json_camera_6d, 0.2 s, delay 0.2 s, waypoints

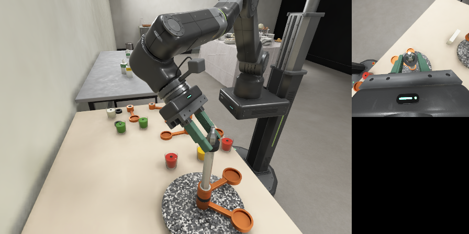R 77 52 396, 59 80 4, -54 43 -72, 37. Camera 502, 0 -86 -51
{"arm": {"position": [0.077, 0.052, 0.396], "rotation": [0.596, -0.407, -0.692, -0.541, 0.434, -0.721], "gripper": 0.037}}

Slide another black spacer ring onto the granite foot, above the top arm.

{"arm": {"position": [0.076, 0.139, 0.447], "rotation": [0.599, -0.411, -0.687, -0.536, 0.431, -0.726], "gripper": 0.025}}
